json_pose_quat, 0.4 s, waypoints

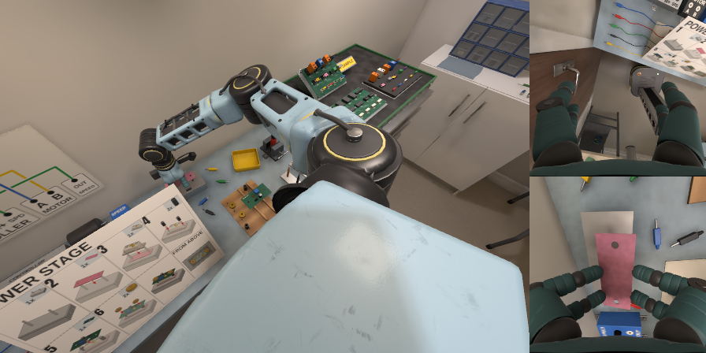R 544 -239 883, 9 -4 -99, -91 41 -10, 31, tips 19 -23 109, 19 23 109, -19 23 109, -19 -23 109. L 412 411 1269, 0 0 -100, 0 -100 0, 112, tips 19 66 131, 19 -66 131, -19 -66 131, -19 66 131. Base. Head -60 56. Camera 90 -61 1495, 28 -49 -83, -86 -50 0
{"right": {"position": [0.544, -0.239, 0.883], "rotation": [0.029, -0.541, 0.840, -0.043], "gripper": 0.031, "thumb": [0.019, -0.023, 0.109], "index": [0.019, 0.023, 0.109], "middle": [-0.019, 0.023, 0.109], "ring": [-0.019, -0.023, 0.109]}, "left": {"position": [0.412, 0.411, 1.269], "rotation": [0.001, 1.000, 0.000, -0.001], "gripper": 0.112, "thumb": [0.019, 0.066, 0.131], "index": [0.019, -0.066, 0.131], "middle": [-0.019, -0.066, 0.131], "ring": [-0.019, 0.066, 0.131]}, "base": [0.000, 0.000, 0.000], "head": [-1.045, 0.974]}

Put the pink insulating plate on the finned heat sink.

{"right": {"position": [0.563, -0.248, 0.880], "rotation": [0.058, -0.538, 0.836, -0.088], "gripper": 0.015, "thumb": [0.019, -0.020, 0.107], "index": [0.019, 0.020, 0.108], "middle": [-0.019, 0.020, 0.108], "ring": [-0.019, -0.019, 0.107]}}
